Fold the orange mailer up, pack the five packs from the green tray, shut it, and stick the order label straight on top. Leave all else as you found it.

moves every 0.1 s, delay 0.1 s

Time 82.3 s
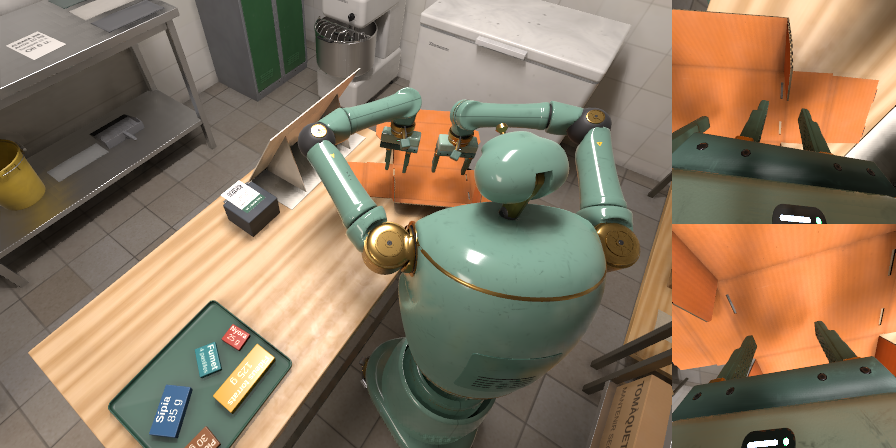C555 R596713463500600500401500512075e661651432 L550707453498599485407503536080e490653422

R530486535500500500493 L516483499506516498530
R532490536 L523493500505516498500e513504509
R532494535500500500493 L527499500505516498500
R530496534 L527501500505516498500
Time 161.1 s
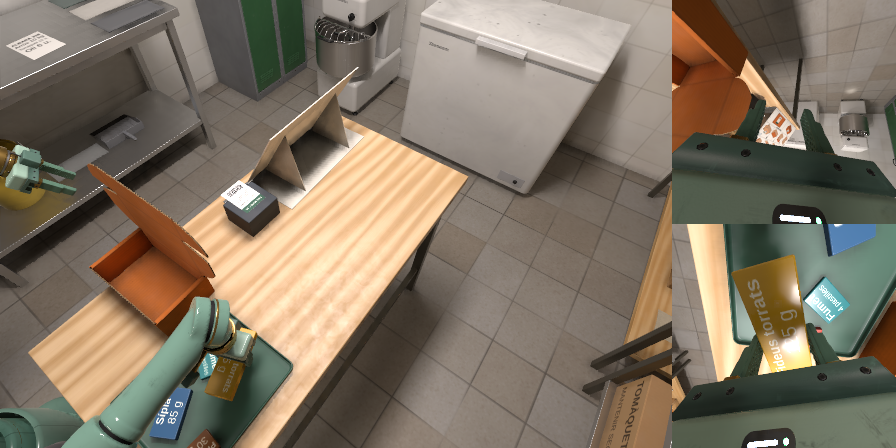C555 R446708310500600500402500518057e400663254 L331683412557579524460500592050e230661403

R492494507500481500500
R492495507500482500500
R492496508500482500500
R491496508500481500500
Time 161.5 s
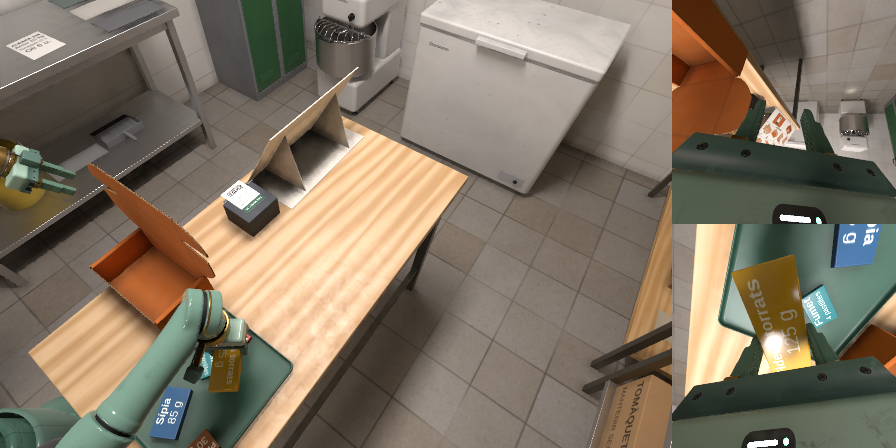C555 R442706314500600500401500490057e400662255 L331683412557579524460500592050e230661403

R491496508500481500500
R491495508500481500500
R491496508500481500500
R491496508501481500500
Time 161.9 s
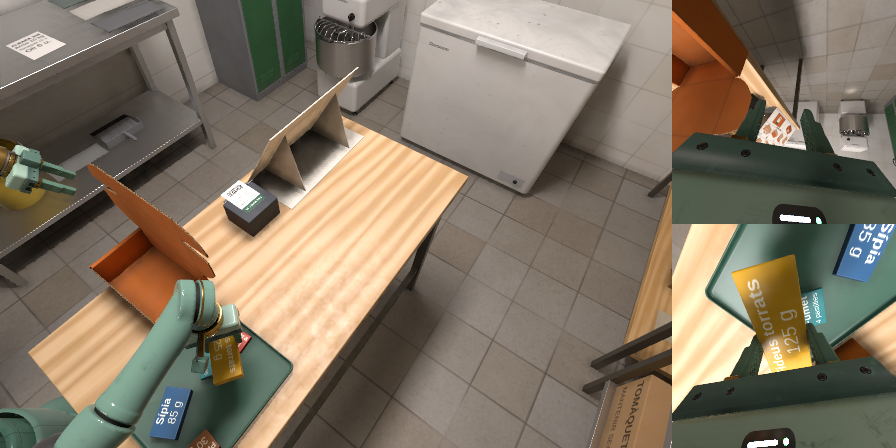C555 R439705317500600500408500461057e400663257 L331683412557579524460501592050e230661403

R491496508501482500500
R491496507500482500500
R491497507500481500500
R491497508500481500500
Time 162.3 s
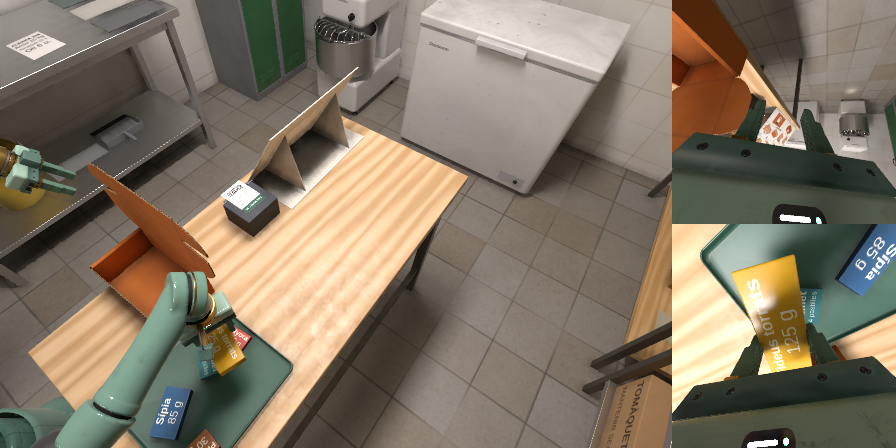C555 R435704321500600500422500437057e399664259 L331683412557579524460501592050e230661403

R490497508500482500500
R486496512500484500500
R480496517500487500500
R471497524500493500500
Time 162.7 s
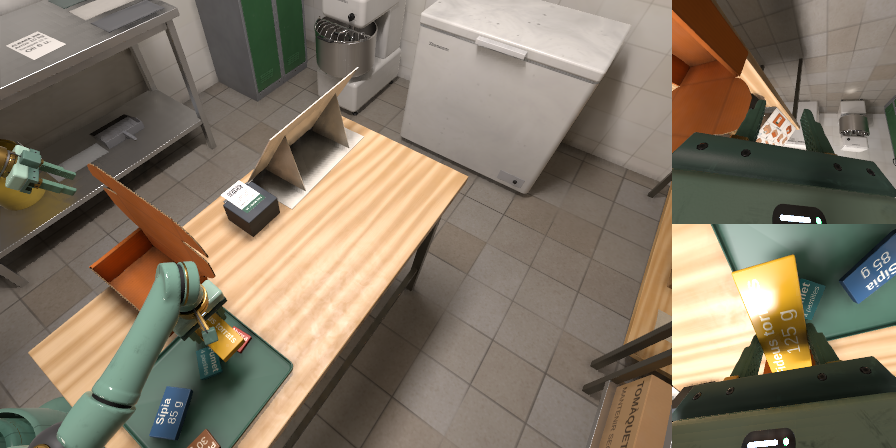C555 R429703326500600500440500420057e399664262 L331683412557579524460500592050e230661403

R462498531
R458499535e491492522
R457499535500500500500
R458500534
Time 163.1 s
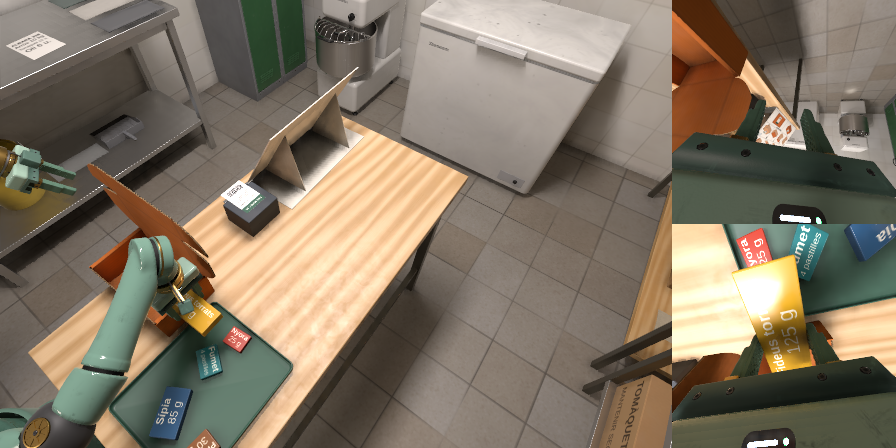C555 R412703341500600500442500419057e395661271 L331683412557579524460500592050e231661403

R458500534
R457500535
R457500535
R459501533
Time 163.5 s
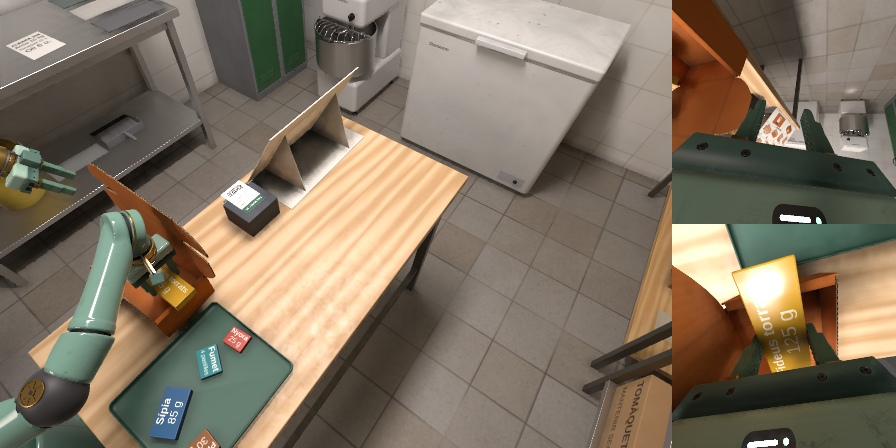C555 R393704356500600500442500419057e387660285 L331683412557579524460500592050e231661403

R463500530
R468500526
R475500520
R486500511
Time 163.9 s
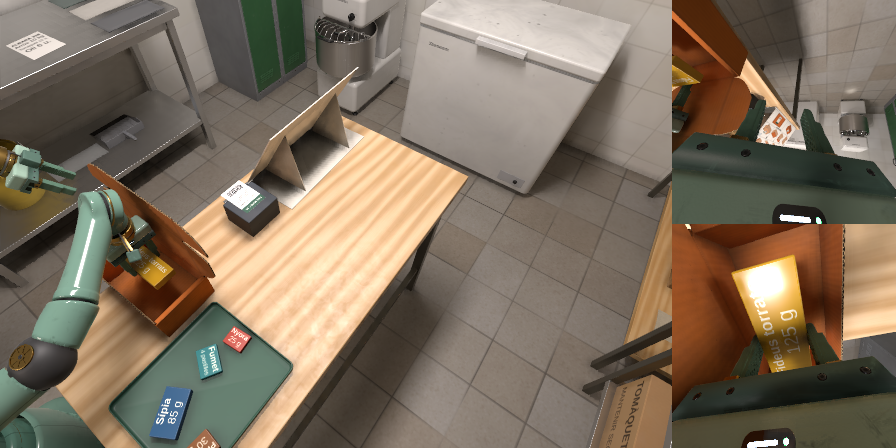C555 R379704368500600500442500419057e377660296 L331683412557579524460501592050e231661403

hold
hold
hold
R499516499
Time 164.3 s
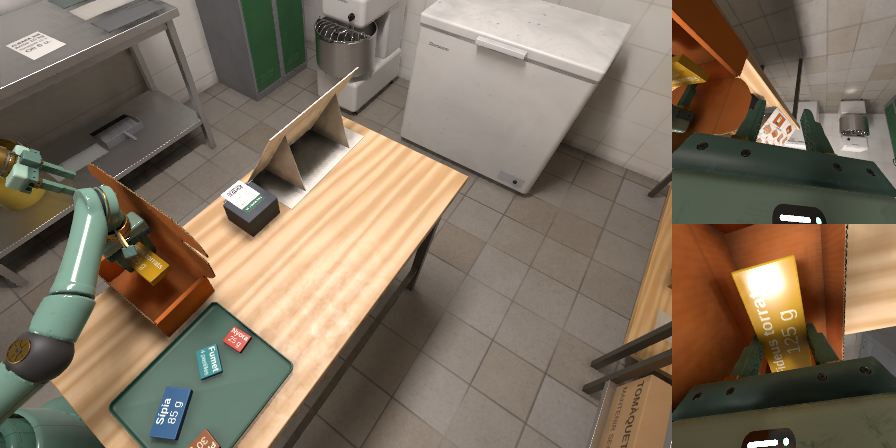C555 R378704369500600500442500419057e377660297 L331683412557579524460501592050e231661403

R500533499
R500541499
R500539499
R500533499
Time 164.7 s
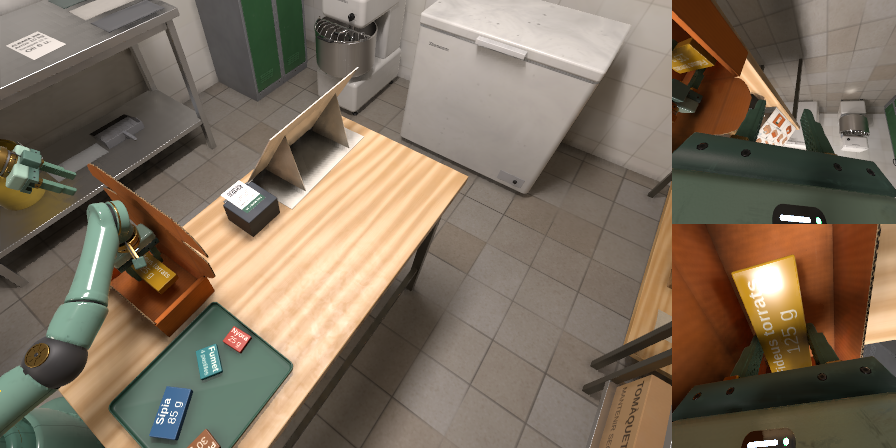C555 R378721369500600500442500419057e379670296 L331683412557579524460501592050e231661403

R499524500
R499514500
R499507499
R500502499
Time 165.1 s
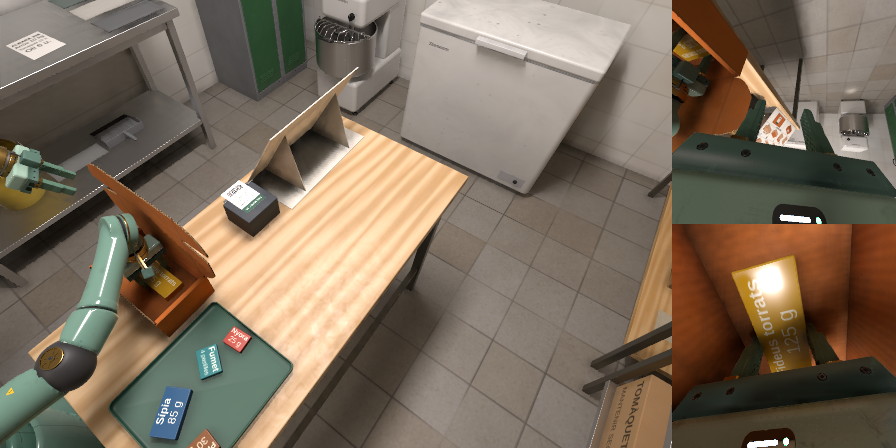C555 R378729369500600500442500419057e380675296 L331683412557579524460501592050e230661403

R500500499500500500510
R499499500500500500508
hold
hold
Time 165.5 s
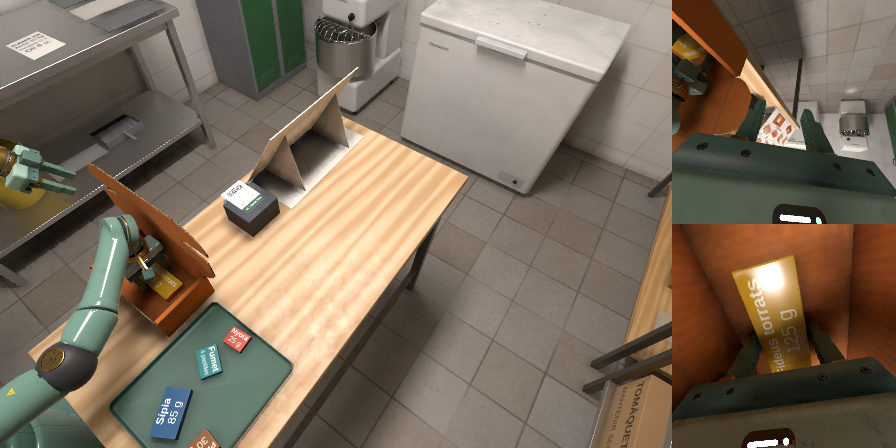C555 R378729369500600500442500419065e380675296 L331683412557579524460501592050e230661403

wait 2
R500482499e499486500
R500463499
R501450498
R504449496
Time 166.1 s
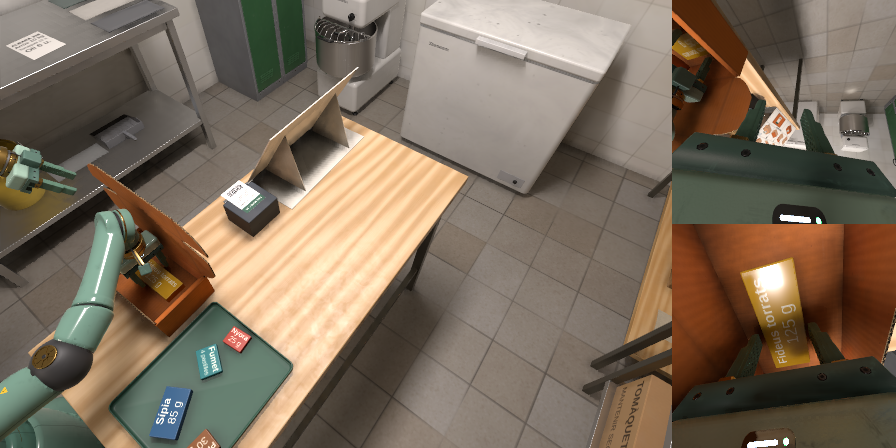C555 R378718369500600500442500419065e379666296 L331683412557579524460501592050e230661403

R515454488
R525465478
R534480469
R540494465
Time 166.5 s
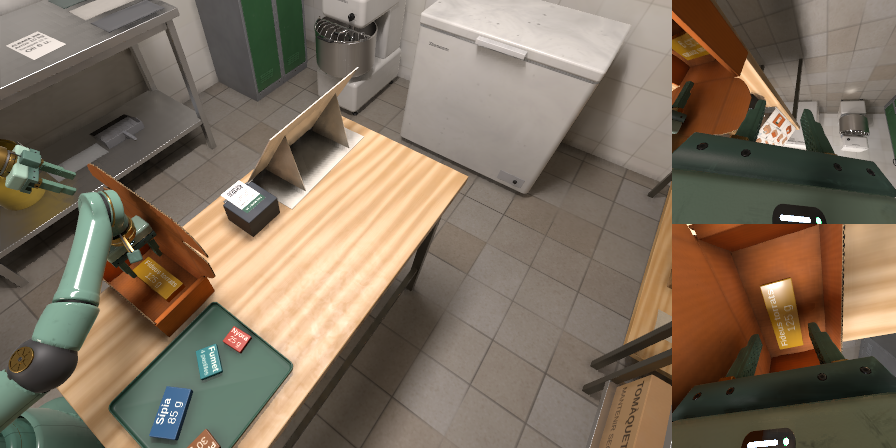C555 R386701362500600500442500419065e384658288 L331683412557579524460501592050e230661403

R542501464
R541503465
R541503464
R541503464
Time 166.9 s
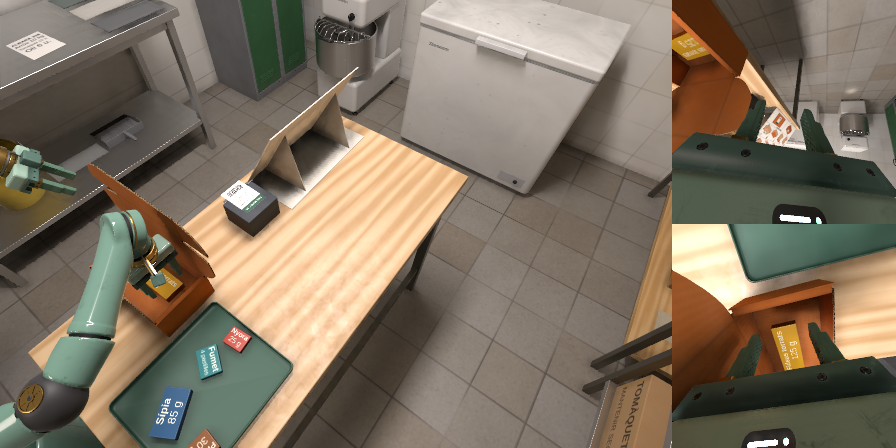C555 R404701347500600500442500419065e393661275 L331683412557579524460501592050e230661403

R540504463
R537505462500500500529
R528506463500504500500
R516507465500509499500
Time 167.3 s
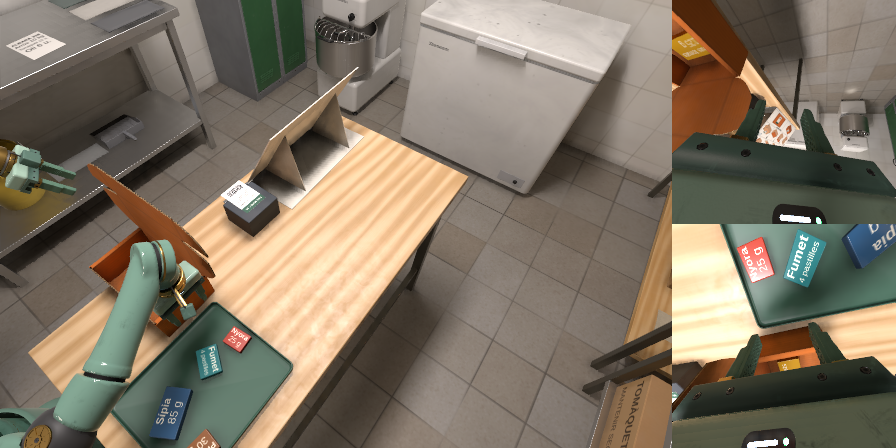C555 R421703331499600500441500419093e399664261 L331683412557579524460501592050e230661403

R507507470499514499500
R501507474499517500500
R496507476500518501500
R494507475500519500500e503498472
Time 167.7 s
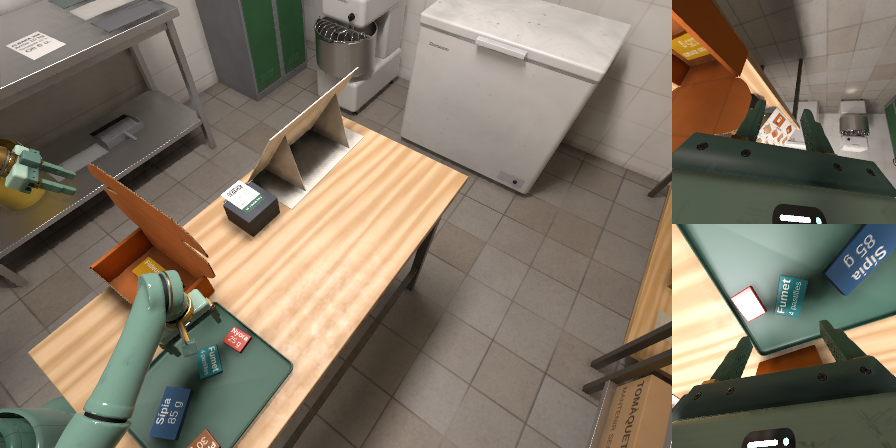C555 R424707317500600500423500436094e401665248 L331683412557579524460501592050e230661403

R492507475500519500500e501496470
R490508475500519501500
R490508474499519501500
R490509474499518501500
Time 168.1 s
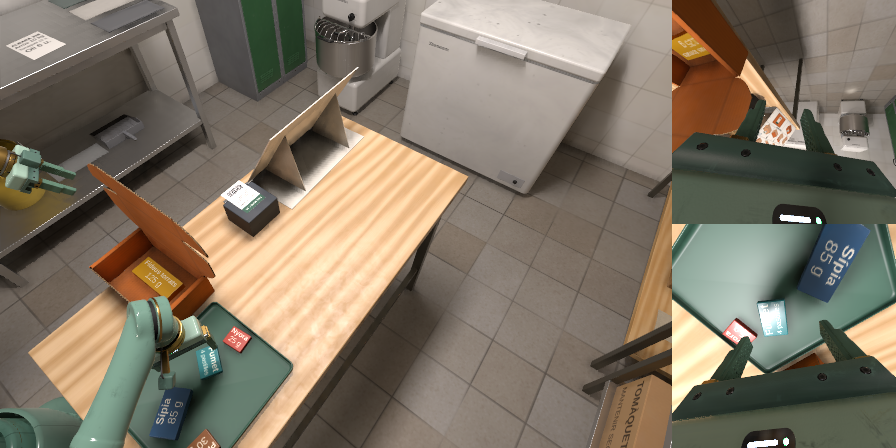C555 R421711307500600501409501458094e402664236 L331683412557579524460501592050e230661403

R490509475500518501500
R490508475500519500500
R490508474499519500500
R490509474500519501500
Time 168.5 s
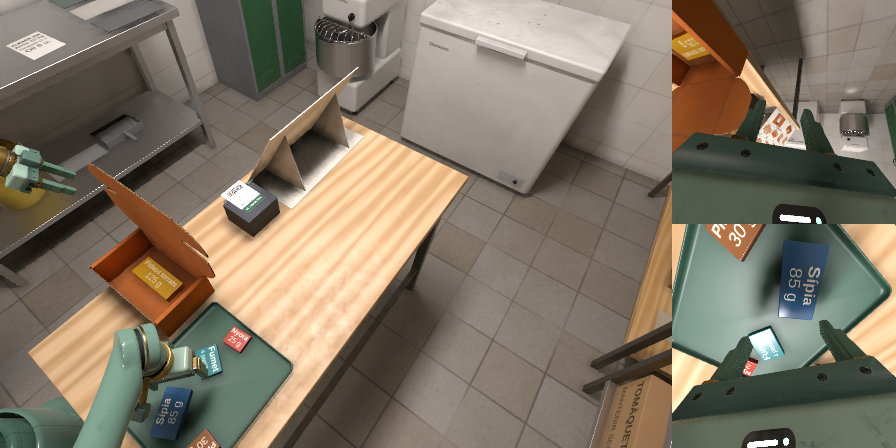C555 R417715296501600500401501485094e400666224 L331683412557579524460501592050e230661403

R490509475500519501500
R491508476500517501500
R495504485499510500500
R498501495
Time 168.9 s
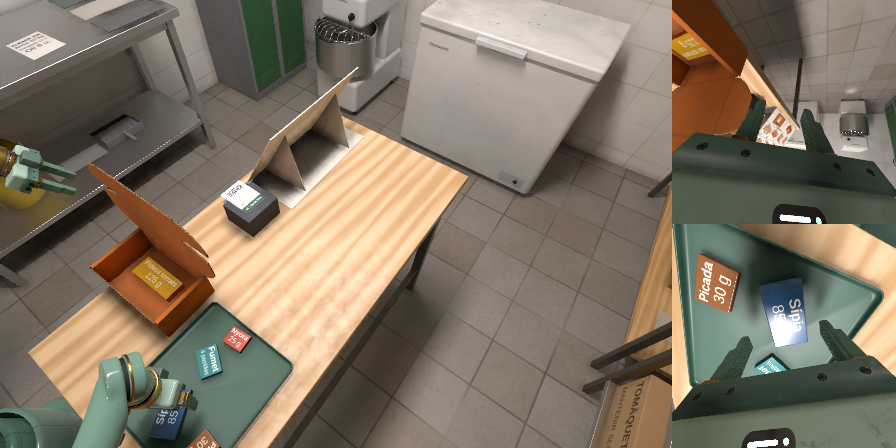C555 R413719286500600501401500512094e397668214 L331683412557579524460501592050e230661403

hold
hold
R497508491500499500478
R495517484500498500500
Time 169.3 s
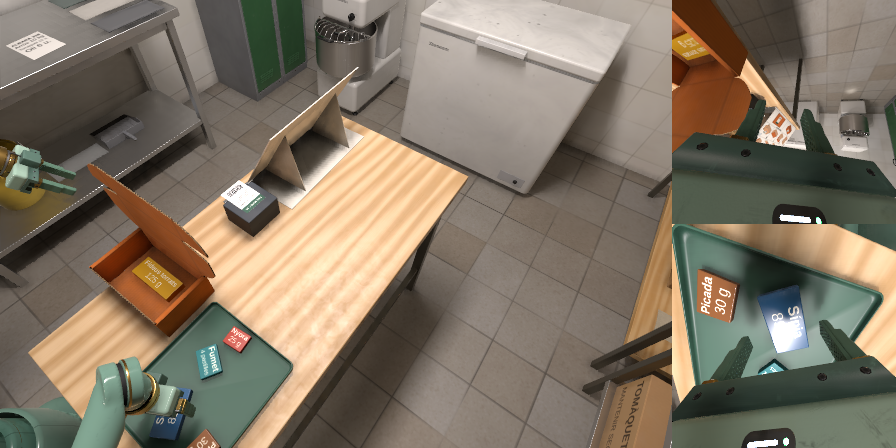C555 R413719286500600500401500512092e397668213 L331683412557579524460501592050e230661403

R497521488
R499519496
R499514500
R499507500
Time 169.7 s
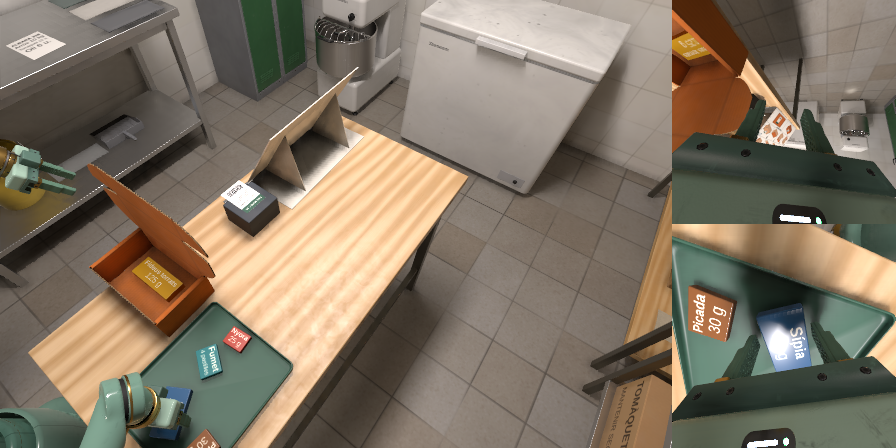C555 R412728282500600500401500511072e396671210 L331683412557579524460501592050e230661403

R500502499
hold
hold
R499500500500500500460
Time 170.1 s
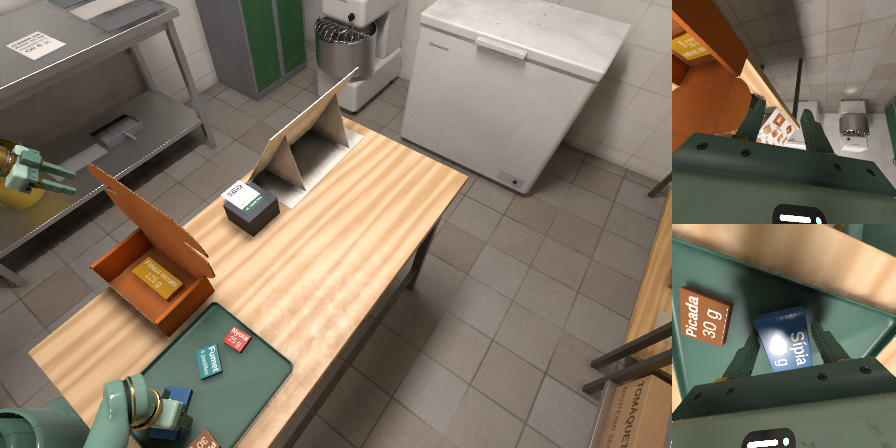C555 R412729281500600500401500511072e396672210 L331683412557579524460501592050e230661403

R499500500500500500460
R500499500500500500460
R500499500501500500490
R500499500501500500490
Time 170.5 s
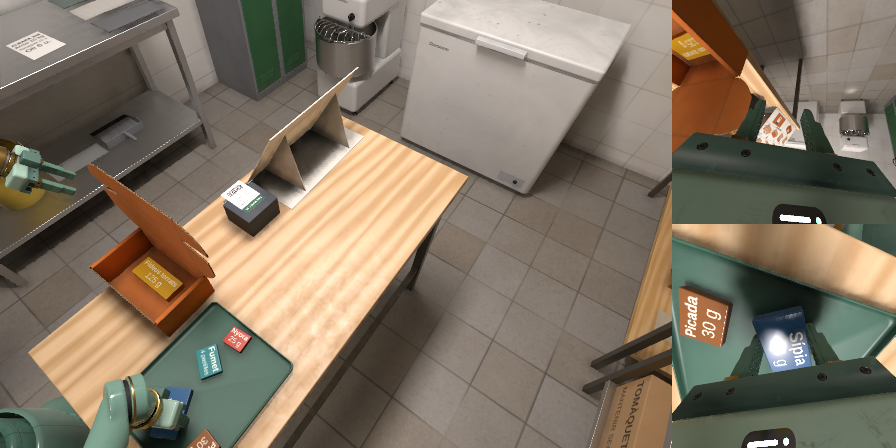C555 R412729282500600500401500511057e396672210 L331683412557579524460501592050e230661403

R499499500500500500490
hold
hold
hold
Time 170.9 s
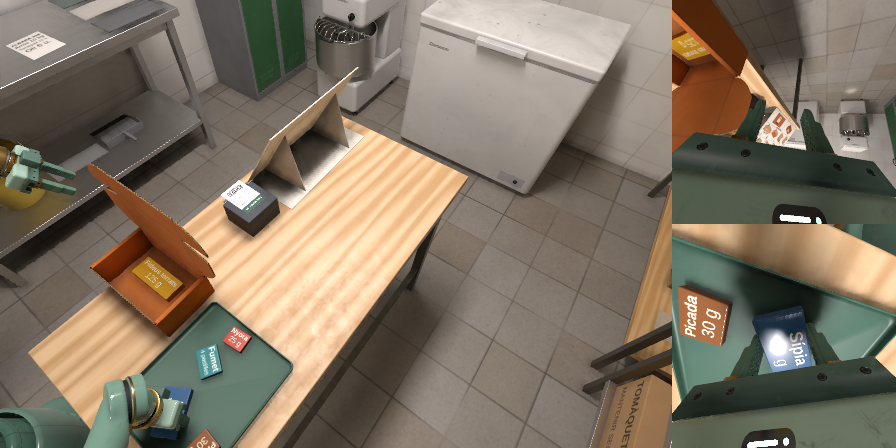C555 R412729282500600500401500511057e396672210 L331683412557579524460501592050e230661403

R500499499
hold
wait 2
R500482501
R501465503
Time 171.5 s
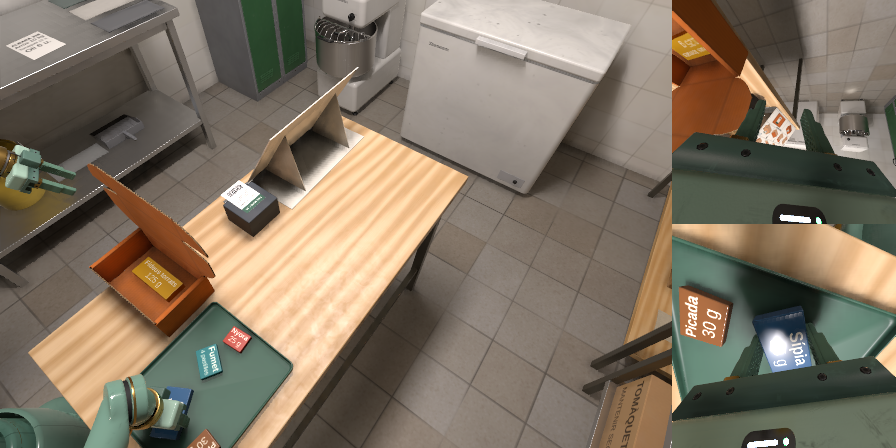C555 R412728281500600500401500511057e396671210 L331683412557579524460501592050e230661403

R503460508500497500500
R507463514500494500500
R508473518500489500500
R508483519500484500500
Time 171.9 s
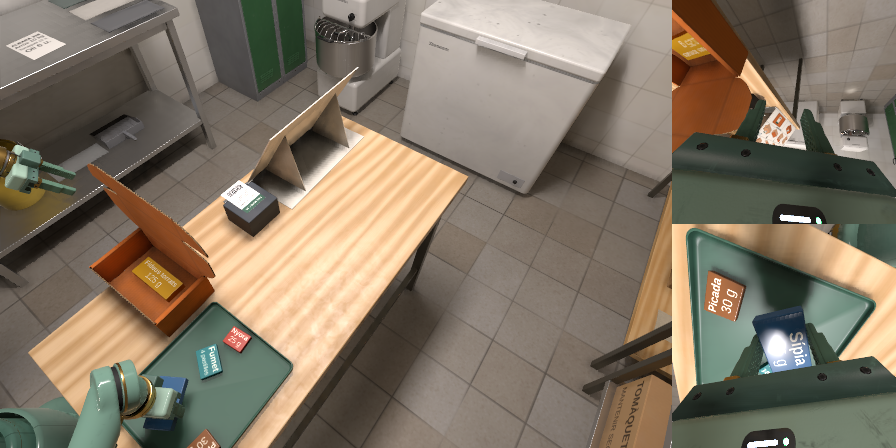C555 R414712286500600500400500504057e398666216 L331683412557579524460500592050e230661403

R509489520500482500500
R511491521500481499500
R511493523500482499500
R512494525501482499500
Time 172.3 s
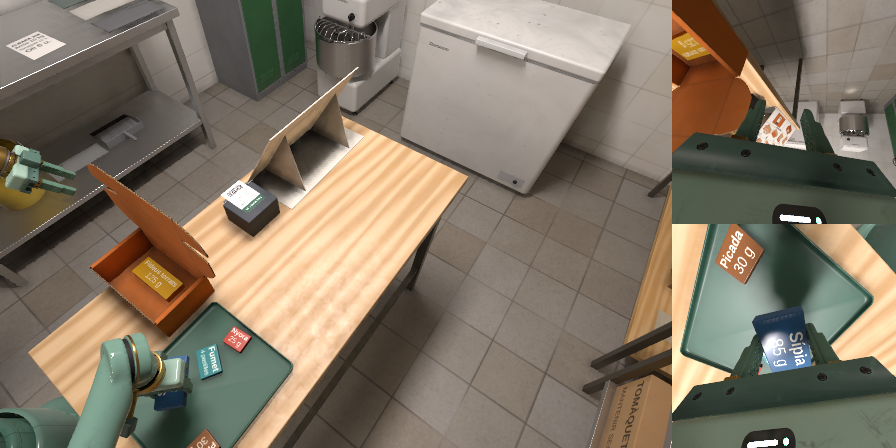C555 R418708295500600500403499477057e400664227 L331683412557579524460500592050e231661403

R512495526501482499500e503496527
R512494525501482499500
R512494525501482500500
R512494525500481500500
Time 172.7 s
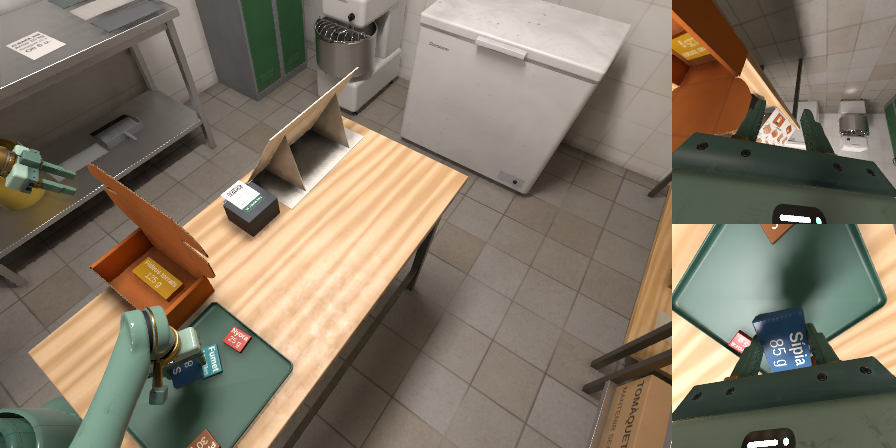C555 R424706306500600500413500451057e401663240 L331683412557579524460500592050e230661403

R510495525500482499500
R508495525501482499500
R504496523501482499500
R500496524501483499500
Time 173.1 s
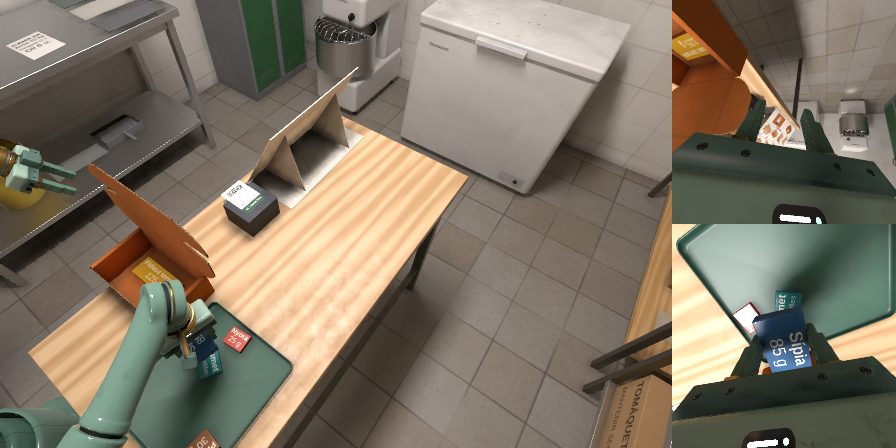C555 R428704317499600500430499429057e401664253 L331683412557579524460500592050e230661403

R492496530501487499500
R482497536500493499500
R471498537
R463499535
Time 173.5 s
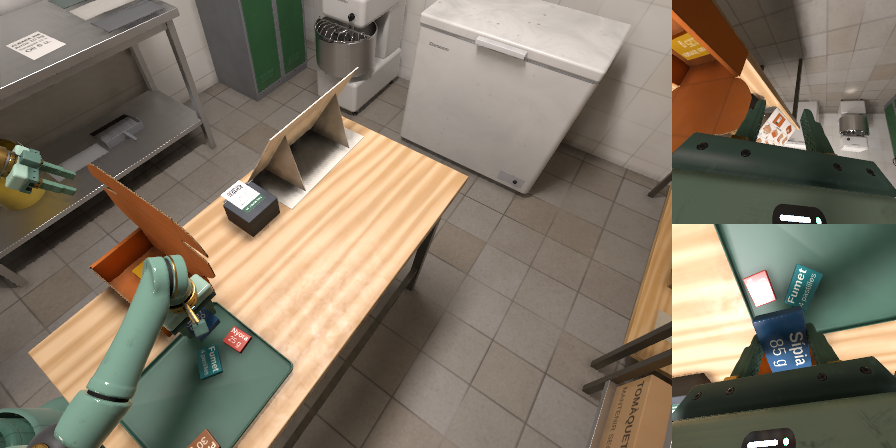C555 R422703331500600499442500419057e397663266 L331683412557579524460500592050e230661403

R459500533
R458501532
R457501533
R458500533
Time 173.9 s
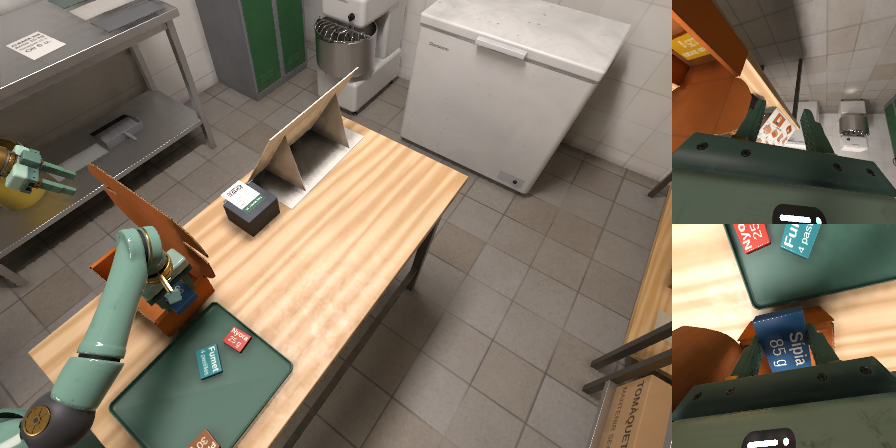C555 R405704346501600500442500419057e392662277 L331683412557579524460500592050e230661403

R458500532
R459500532
R461500531
R463500529
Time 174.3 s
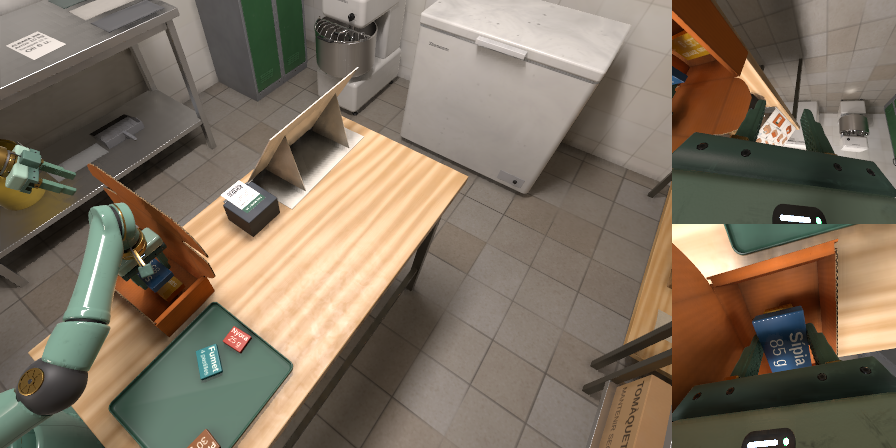C555 R387704361500600499442500419057e383661290 L331683412557579524460500592050e230661403

R468500524
R476499518
R487499510
R495499503
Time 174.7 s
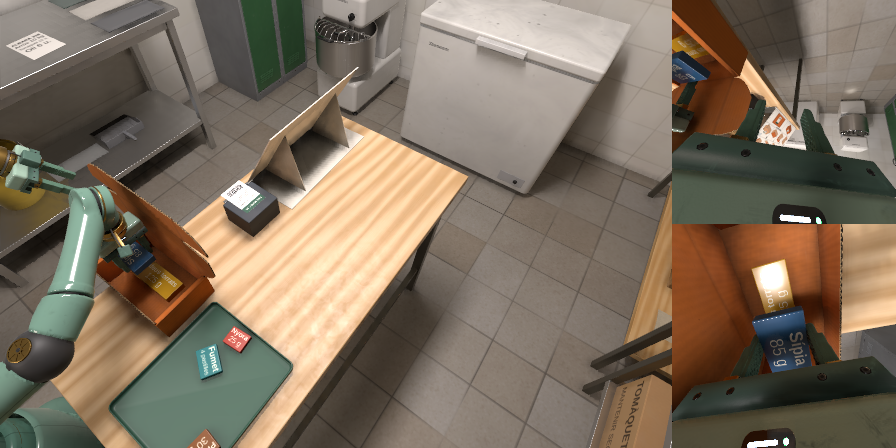C555 R374704370500600500442500419057e375661298 L331683412557579524460501592050e230661403

hold
hold
R500499499
hold
hold
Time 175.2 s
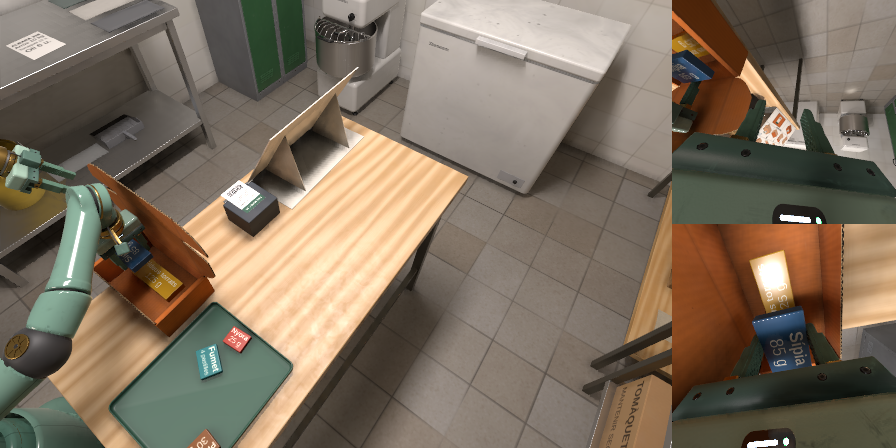C555 R374705370500600500442500419057e375661298 L331683412557579524460501592050e230661403

R500499499
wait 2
R499513499
R500527499
R500532499
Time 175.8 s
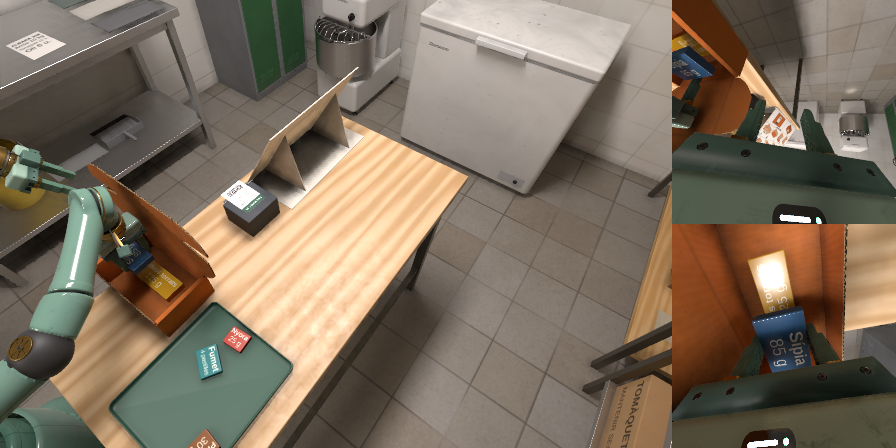C555 R374711370500600500442500419057e376664298 L331683412557579524460501592050e230661403

R500529499
R500524499
R500519499e502508499
R499512500
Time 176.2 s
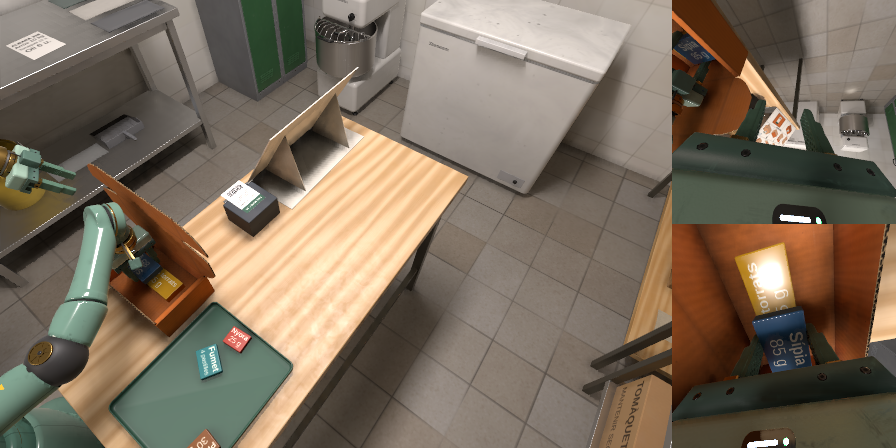C555 R374722370500600500442500419057e378670297 L331683412557579524460501592050e230661403

R499506500
hold
R500500499500500501510
R500499499500500501508
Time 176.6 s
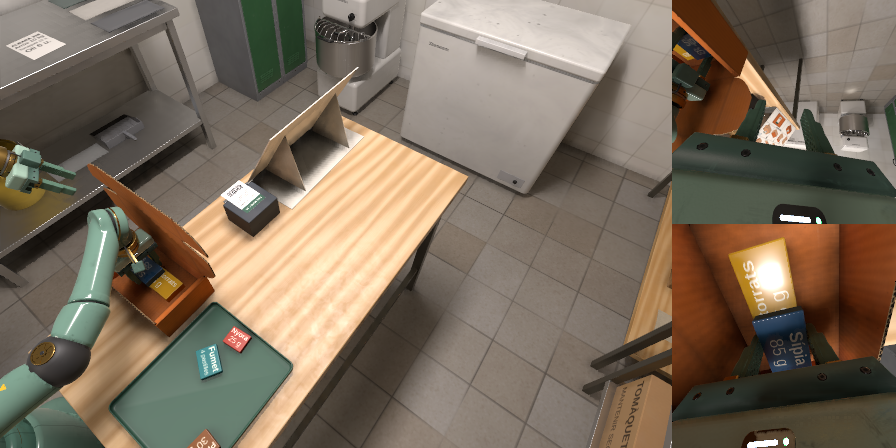C555 R374724370500600500442500419067e378671297 L331683412557579524460501592050e230661403

R500500499500500500500
R499500500
hold
hold
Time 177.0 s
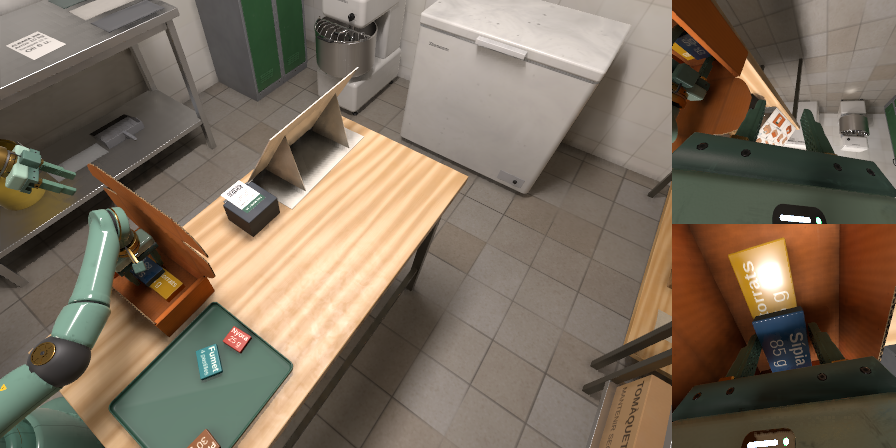C555 R374724370500600500442500419065e378671298 L331683412557579524460501592050e230661403

R500499499
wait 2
R499481500
R500462499
R505452495
R513452489
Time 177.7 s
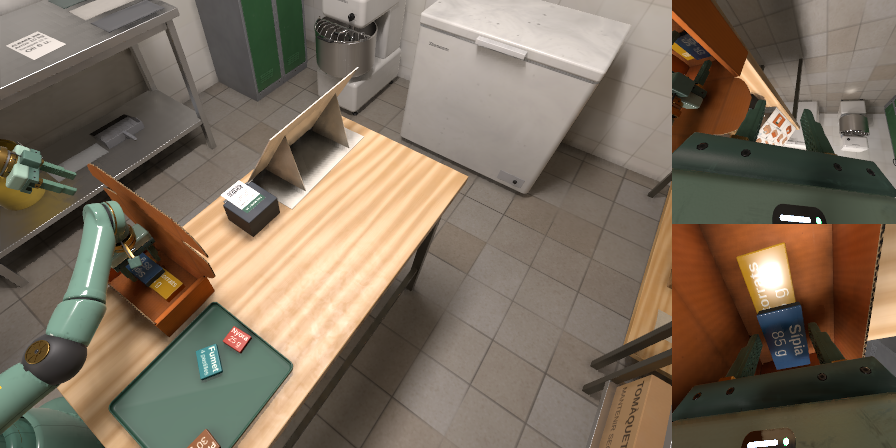C555 R374713370500600500442500419065e377664297 L331683412557579524460501592050e230661403

R525464479 L500499499
R535479470
R541493466
R543501465
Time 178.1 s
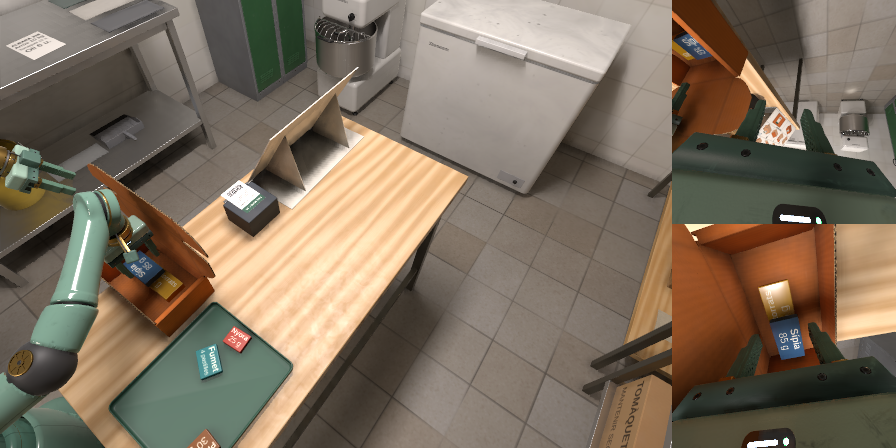C555 R387700360500600500442500419065e385659287 L331683412557579524460501592050e230661403

R543504464
R542503464
R543502464
R542503465
